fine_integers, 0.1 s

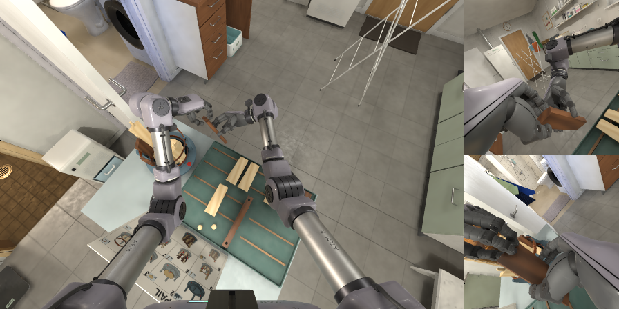R 567 66 238, -63 74 -24, 75 49 -45, 44, tips 15 17 124, 23 76 126, 5 76 125, -12 43 56, -28 40 51. L 578 105 303, 2 -29 -96, -64 73 -24, 23, tips 15 -27 124, 22 -66 126, 5 -66 126, -11 -40 66, -27 -38 59. Base. Head 0 69. Camera 216 0 856, 36 0 -93, 0 -100 0
56689,6553,23758,-11419,-14223,-2719,4390,1463,1728,12431,2313,7629,12560,500,7606,12503,-1180,4310,5565,-2769,3989,5088,57813,10510,30303,10327,-28490,4355,2345,1466,-2722,12422,2211,-6558,12576,500,-6576,12574,-1134,-4033,6556,-2709,-3784,5928,0,0,0,15,12000

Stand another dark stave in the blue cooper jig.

56692,6560,23767,-11419,-14222,-2722,2861,1618,3152,12223,2216,6805,12422,500,6911,12388,-1158,4251,5573,-2728,3919,5140,57755,10257,29931,10341,-28502,4356,1089,1466,-3422,12420,2111,-5958,12476,500,-5978,12473,-1160,-4078,6477,-2728,-3776,5869,-23,9,1,22,12000
